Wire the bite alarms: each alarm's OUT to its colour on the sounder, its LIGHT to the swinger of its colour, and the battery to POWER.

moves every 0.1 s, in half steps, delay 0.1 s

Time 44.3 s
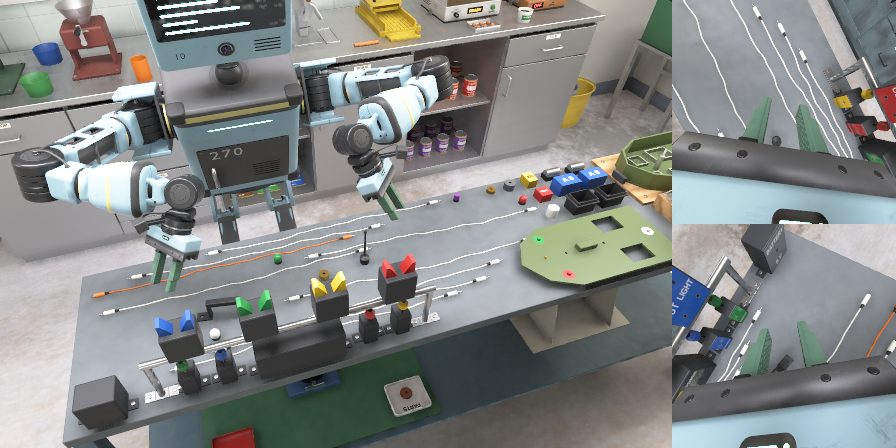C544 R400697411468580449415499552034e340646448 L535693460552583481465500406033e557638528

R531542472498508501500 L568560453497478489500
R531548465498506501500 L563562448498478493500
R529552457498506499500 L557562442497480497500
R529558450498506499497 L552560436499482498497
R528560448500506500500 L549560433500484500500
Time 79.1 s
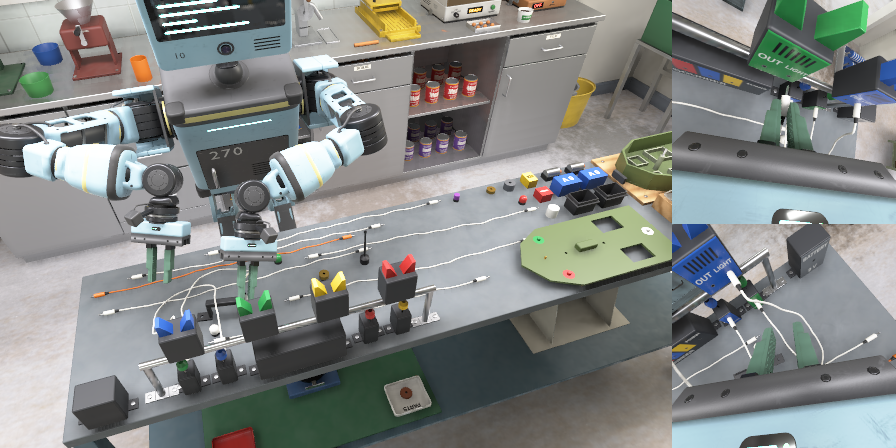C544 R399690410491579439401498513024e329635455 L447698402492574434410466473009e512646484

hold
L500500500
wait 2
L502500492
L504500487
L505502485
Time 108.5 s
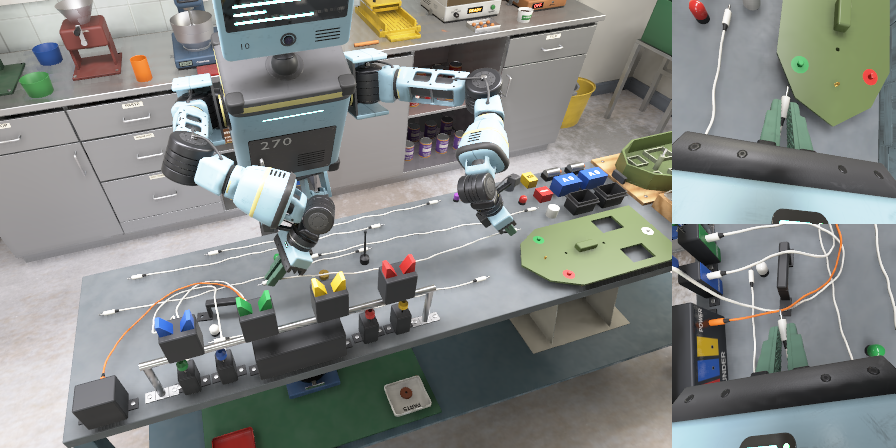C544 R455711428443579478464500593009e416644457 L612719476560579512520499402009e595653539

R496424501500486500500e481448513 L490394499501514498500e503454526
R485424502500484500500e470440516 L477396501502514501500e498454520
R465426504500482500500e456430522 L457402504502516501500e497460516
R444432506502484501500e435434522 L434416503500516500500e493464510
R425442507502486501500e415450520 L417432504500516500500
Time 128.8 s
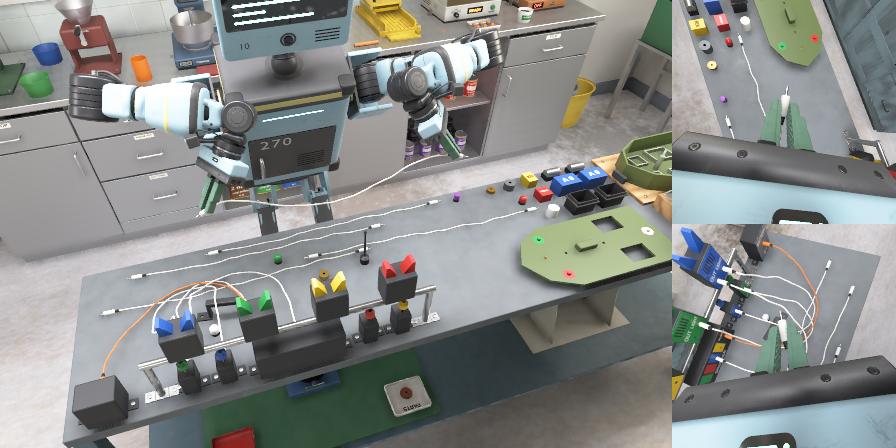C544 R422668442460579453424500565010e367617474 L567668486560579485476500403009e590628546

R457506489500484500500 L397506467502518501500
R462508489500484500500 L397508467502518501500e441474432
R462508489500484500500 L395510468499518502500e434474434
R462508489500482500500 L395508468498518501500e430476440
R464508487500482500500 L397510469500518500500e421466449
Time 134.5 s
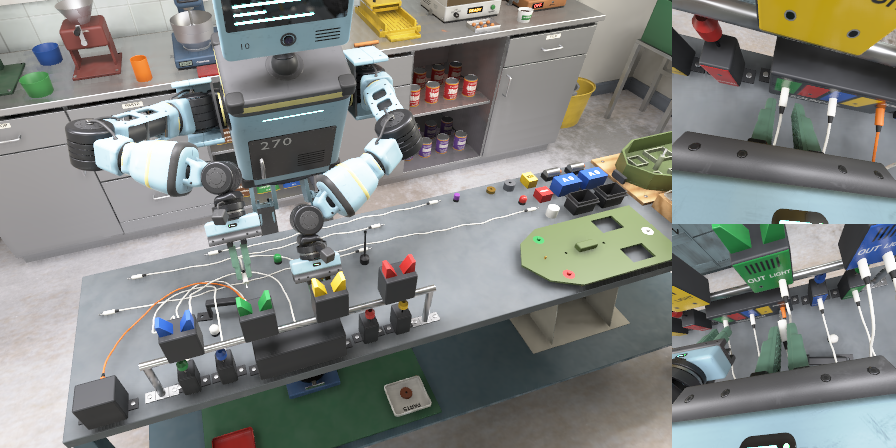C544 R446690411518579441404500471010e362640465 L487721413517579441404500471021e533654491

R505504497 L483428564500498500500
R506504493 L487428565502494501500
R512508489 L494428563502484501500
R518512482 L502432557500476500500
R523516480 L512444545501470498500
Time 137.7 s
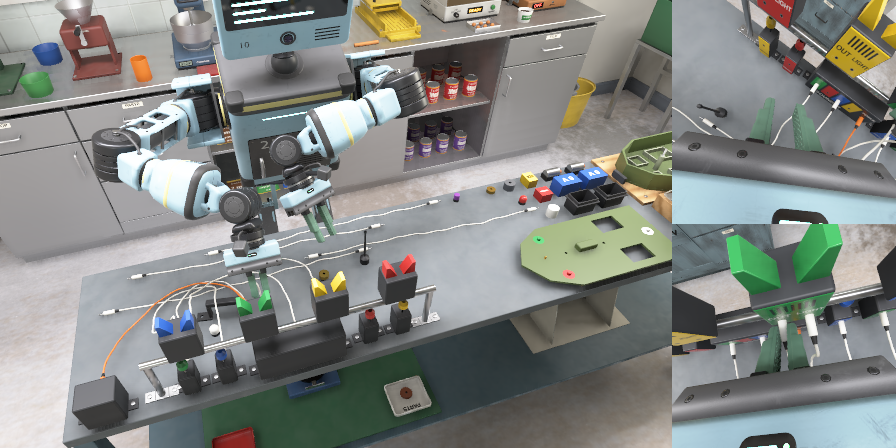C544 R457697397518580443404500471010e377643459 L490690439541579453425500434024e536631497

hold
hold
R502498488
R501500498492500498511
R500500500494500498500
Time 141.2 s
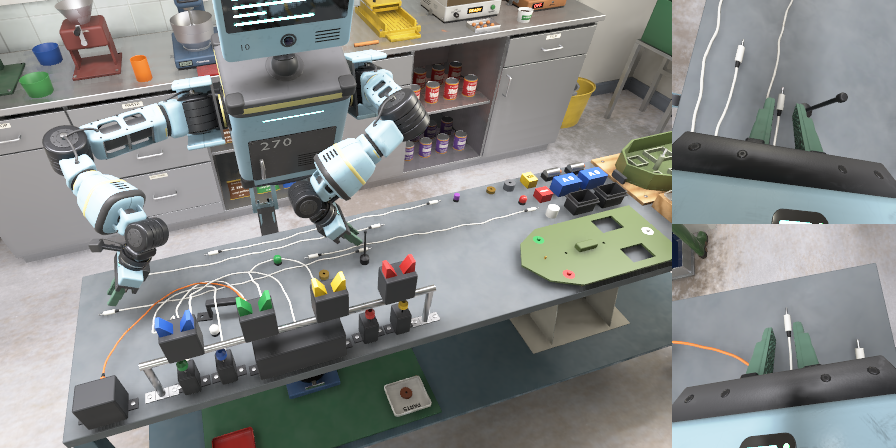C544 R356725423442579480467500594024e334657485 L509726472560579517527500404024e536643494

R497506497 L500506500499498502500
hold
hold
R500498500
hold
R496506499500502500496 L506506500500500500495
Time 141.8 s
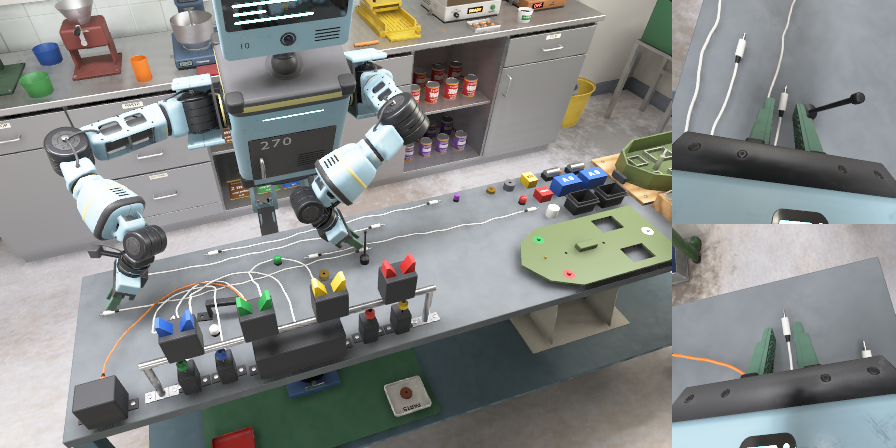C544 R355727423441579482470500595024e335657484 L510728473559579518529500404024e536645493

R486520498500504500500e500514500 L514520502500498500500
R482528497500506500500e501520498 L516530503500498500496
R486528498 L512528502
R494524498500502500500 L506526502
R498520499 L502520499
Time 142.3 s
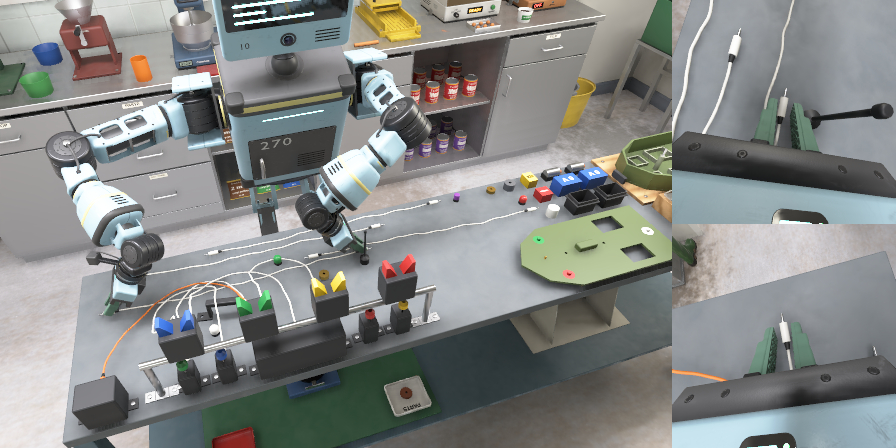C544 R352733422441579484473500596020e335660483 L512734473559579519530500405018e537648493

R500516500 L500516500
R500508500 L500508500
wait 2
R502502501
R502502501500500500480 L500500500500500500482
hold
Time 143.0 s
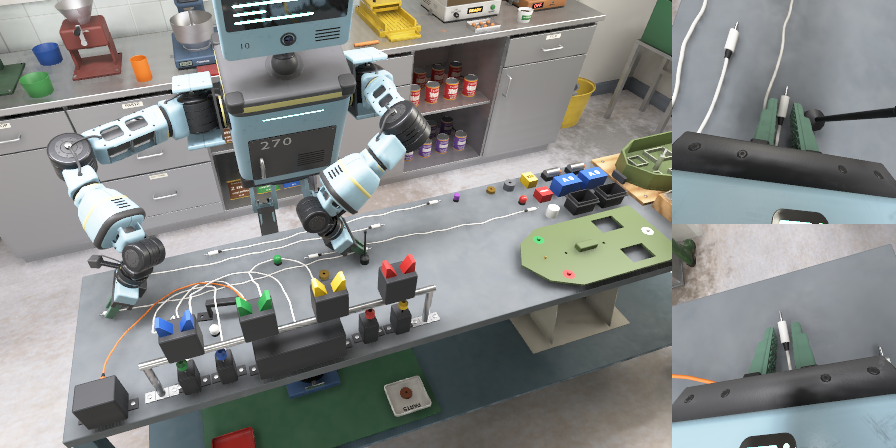C544 R352735422441579484474500597020e335661483 L513736473559579519530500405018e537650492

hold
R502502501
R502498501 L500496500
R504474501502494499500 L498472499500506500500
R504444499502488501500 L496440499500512500500
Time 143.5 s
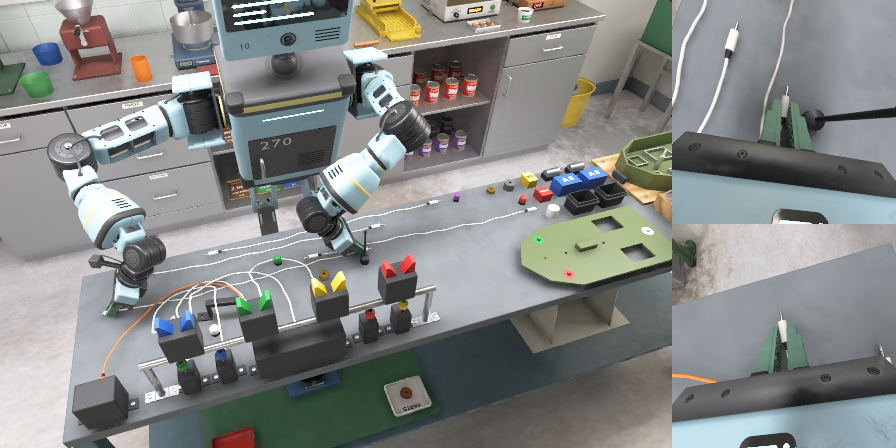C544 R352735422440579483474501597009e335661482 L513736473559579519530500405009e537650492

R504416501500484500500 L496412499500516500500
R504402501500480500500 L496400499500518500500
R503396503500478500500 L496392501501520498500
R505396506500478500500 L493394504501520498500
R503396509500478500500 L492394506500522500500
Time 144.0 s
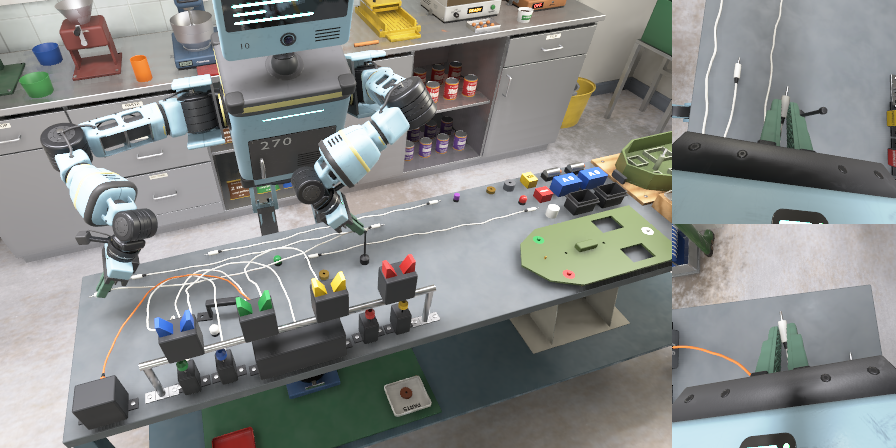C544 R353713423444579475459500591009e330658490 L511714473561579509515500401009e540635497

R502396515500478500500 L491394510500522500500e498418541
R500396521500478500500 L492394514501522498500e490410549
R499396523499476502500 L489396517501524498500e498424549
R507398525499476502500 L495398517500524500500e513442548
R520404523500478500500 L508404515500522500500e526454547
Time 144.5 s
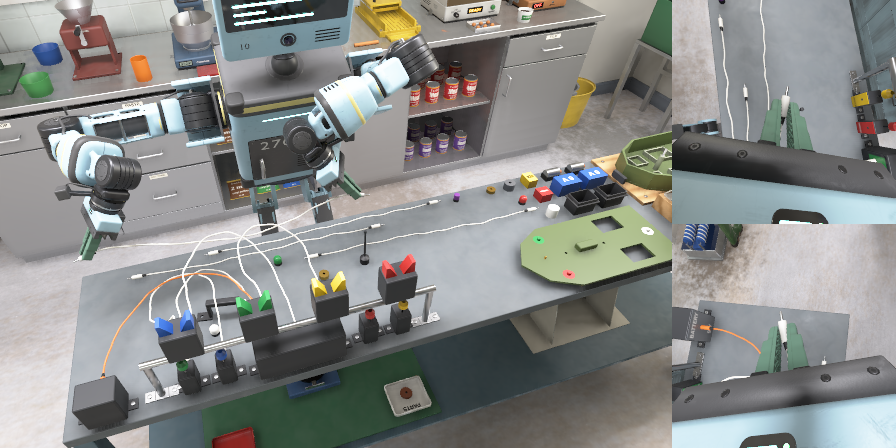C544 R354685428451579463440500580009e324657499 L509685476562579496494500400009e540615508

R549420517500482500500 L538420507500518500500e544468547
R577442508502484501500 L558442501501516498500e558482544
R598472502502482501500 L555472489501518498500e552496530
R606496500500478500500 L534496479500522500500e535506515
R599512505500472500500 L494510471500528500500e507508496
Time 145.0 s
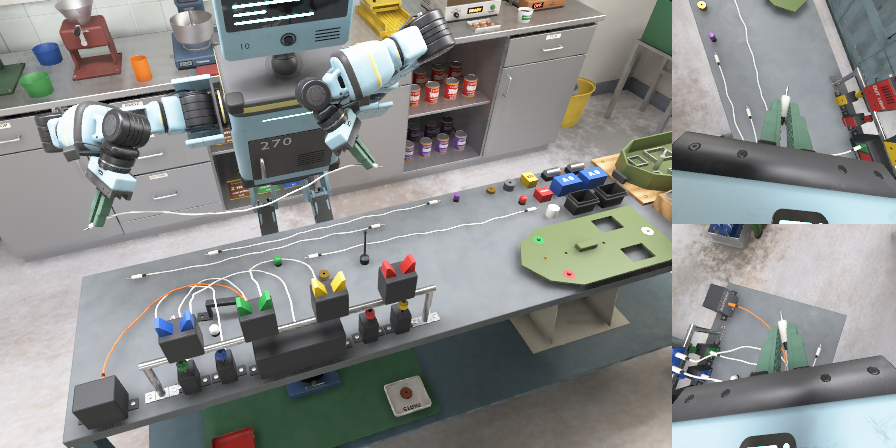C544 R366667432457579456428500569009e329648494 L517667477560579486478500402009e552607520

R591518509501466498500 L457516468501534498500e485510481
R588518507501462498500 L436518464500538500500e474520467
R590520506501462498500 L431520458500538500500
R599520503501462498500 L433520453500536500500
R608520501500464500500 L432520448500536500500
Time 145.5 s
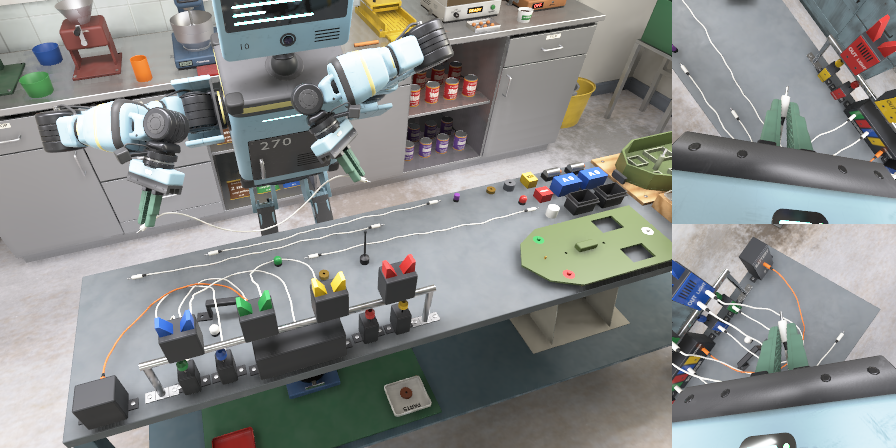C544 R394671433474579444409500542009e336643485 L508671468553579468447500415009e549611514

R611520498500466500500 L435520445499536502500
R610520495501466498500e557482455 L441518445498534501500
R609526493501468498500e559484457 L450518443498532499500
R606532488500468500500e563490456 L460518444500532500500
R601544482500470500500e559504457 L477520445500530500500
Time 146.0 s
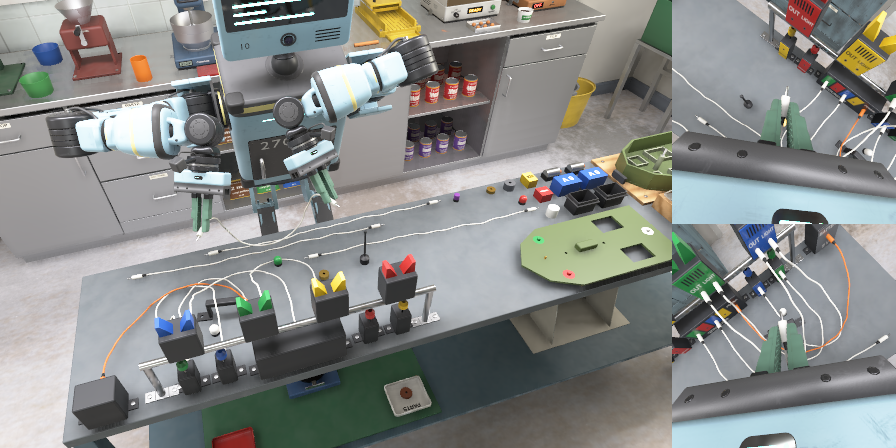C544 R421676433491579439401500514009e351638473 L493675455541579454425500433009e540616506

R596552479499472498500e556516460 L496516444499528502500
R585566473501474498500e553526464 L517518449500526500500
R572570467500476500500e549528469 L531512453500522500500
R561578462498480499500 L533514458500520500500
R553584455498482499500 L531518459500518500500
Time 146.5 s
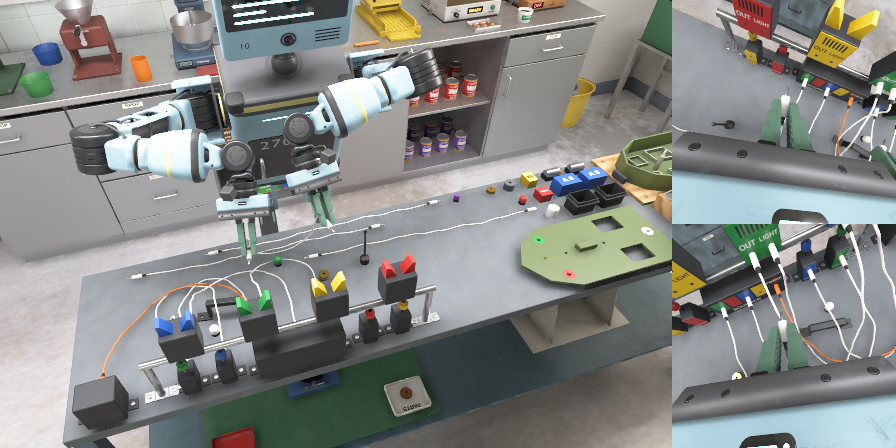C544 R446689427507579439401500489009e366642463 L491680440528579445411501455009e544622504

R541586447500486500500 L524522463498514501500
R532584443500488500500 L512524468498512501500
R524586440498490499500 L504526474500510500500
R518580441498492499500 L499524477500506500500
R511566449 L497522480500504500500
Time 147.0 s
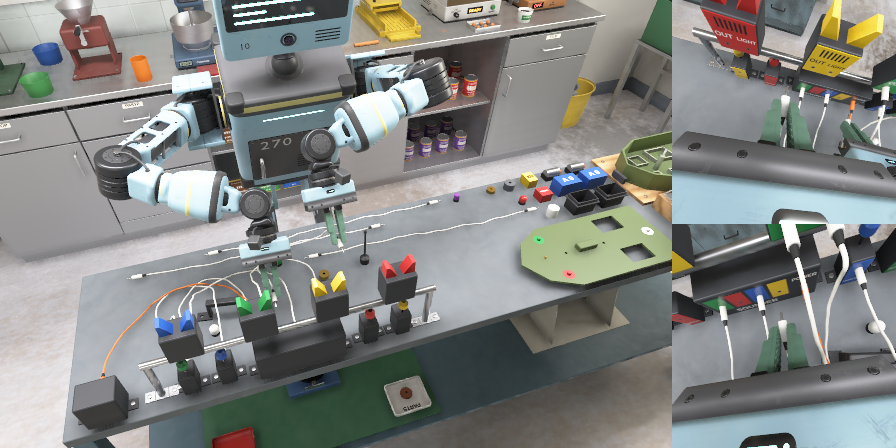C544 R460714413516579441403500474009e376655457 L497686430519579442405500469009e550629503

R505548462500496500500 L496516486500504500500
R502524480
hold
hold
hold
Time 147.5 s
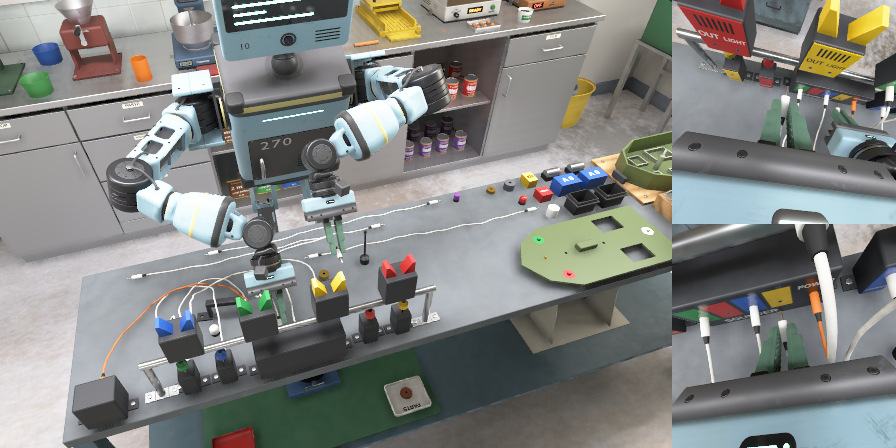C544 R462725405518579441404500471009e380661456 L496690427518579441404500471009e549631502

hold
R499500498
hold
R499500496
R502502488
R505502485
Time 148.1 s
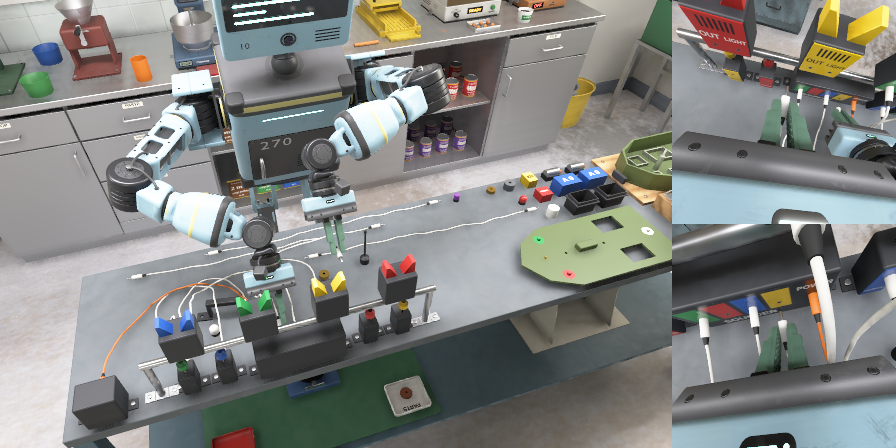C544 R461724405518579441404500471009e379661456 L496690427518579441404500471009e549631502

R505502485
R504500487
R503500489e509494498
R503500490
hold
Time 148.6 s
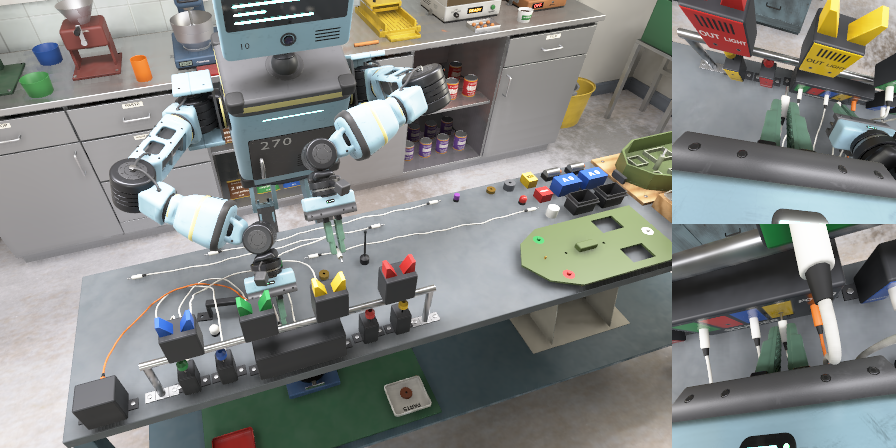C544 R463725401518579441404500471009e381661455 L497690427518579441404500471009e549631502

R499500496 L501502498
hold
hold
R501500490
R503500484
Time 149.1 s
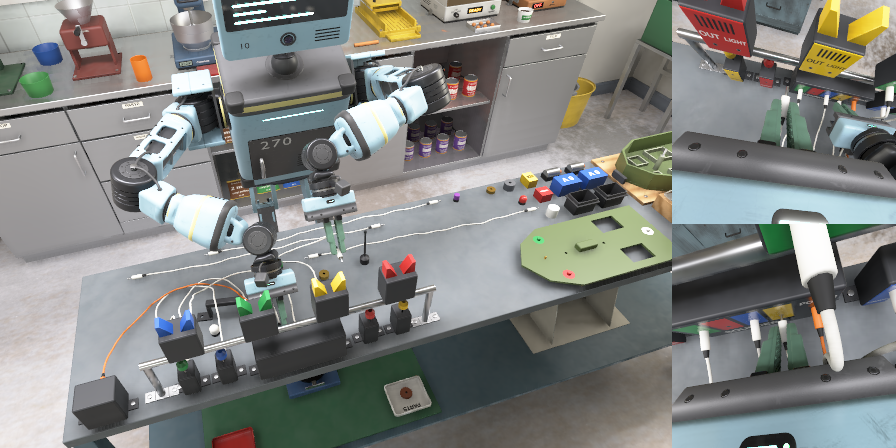C544 R463725401518579441404500471009e382660455 L497690427518579441404500471009e549631502

R503500482
R504500480
R503500476
R503500476
R503500476
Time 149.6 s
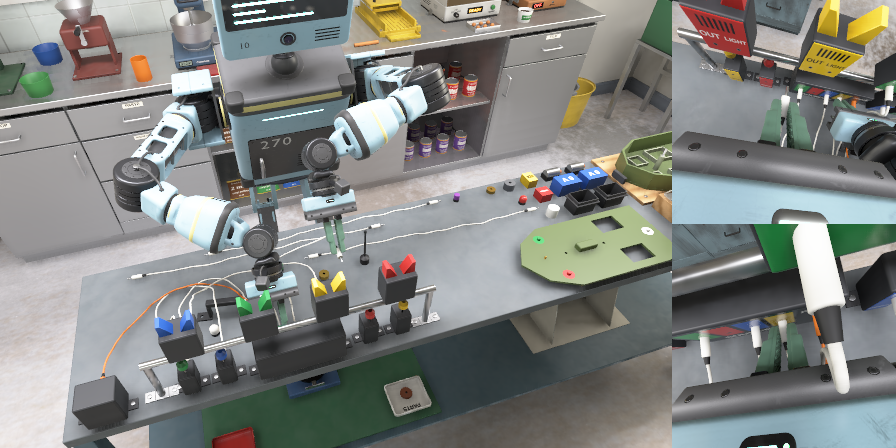C544 R463725398518580442404500471009e383661455 L496690427518579441404500471009e549631502

hold
hold
hold
hold
R502500488
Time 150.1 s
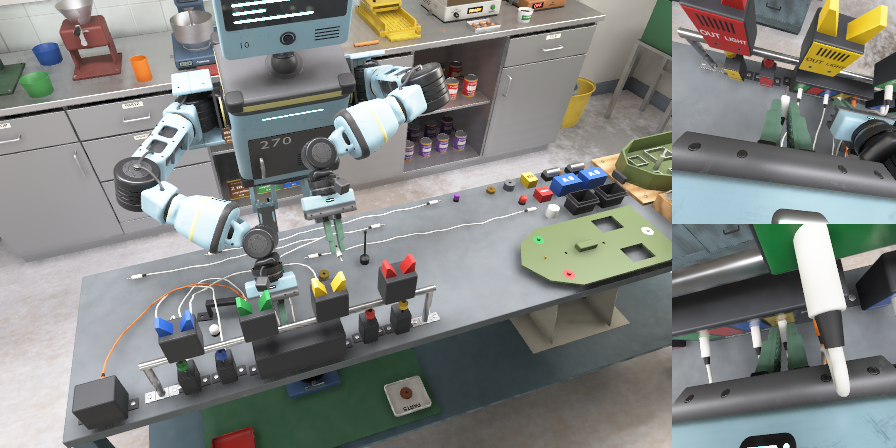C544 R463725398518580443404500471009e384661455 L496689428518579441404500471009e549631502

R501500498494500498512
R500500500496500499500
hold
hold
R501496504
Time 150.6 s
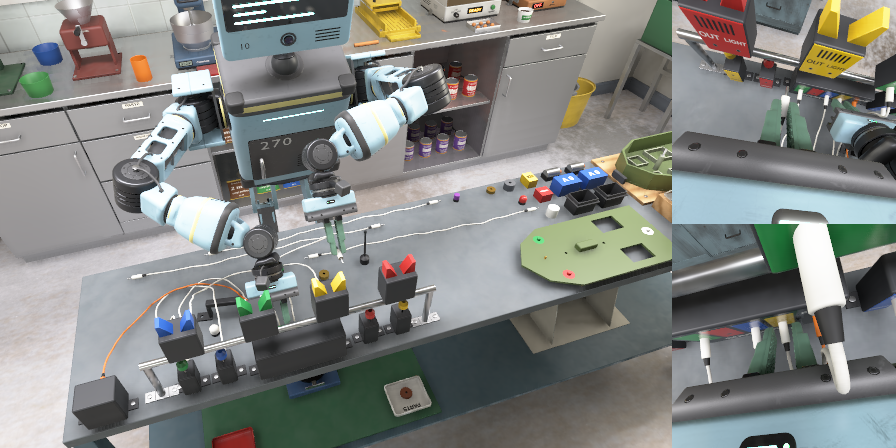C544 R463725398518579441404500471021e383661455 L497690427518579441404500471009e549631501

R495480517
R490460534 L499502498
R485442550
R482432561 L497502497
R479426563500502500500 L497504495
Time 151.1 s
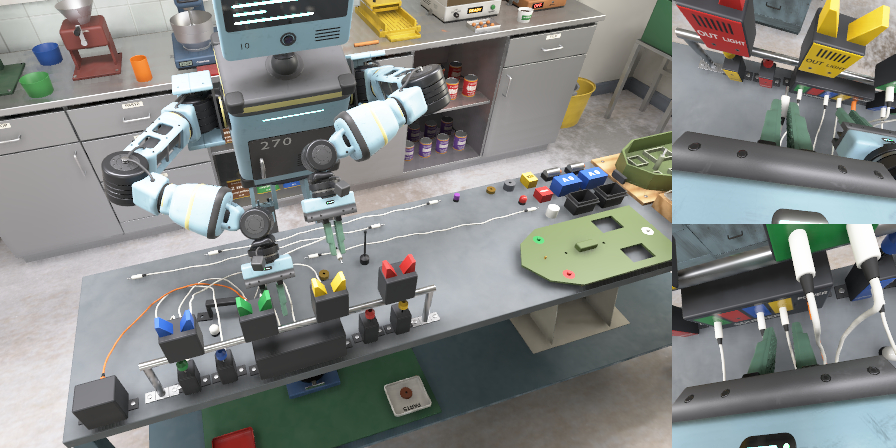C544 R461715407518579441404500471021e378657456 L496690427518579441404500471009e549631501

R475426562500506500500 L497506491
R467430555502516501500e475456515 L493512483
R459436546502526501500e479454515 L488516478
R457450531500532500500 L485520473
R460464515500534500503 L486520469
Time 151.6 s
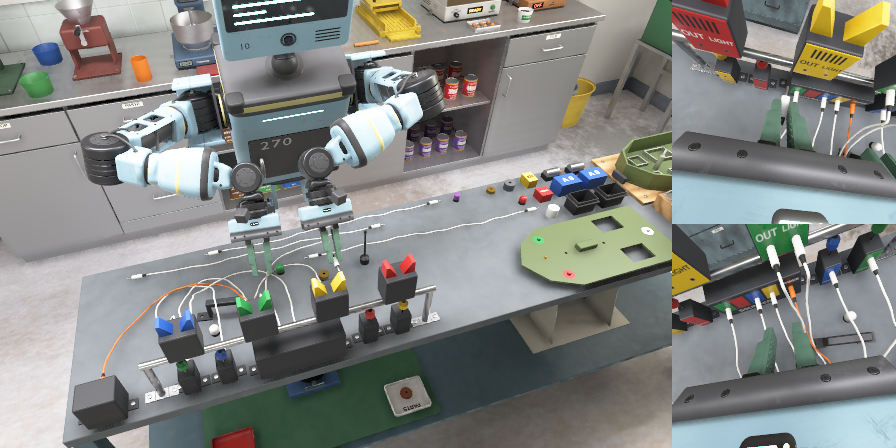C544 R452697421510579439401500484021e370646460 L494693422518579441404500471009e546634499

R460472507500534500500 L486522469
R463476506500532500500 L487520473
R471482506501526502500 L490516478
R480486504501520502500 L492512485
R489492501
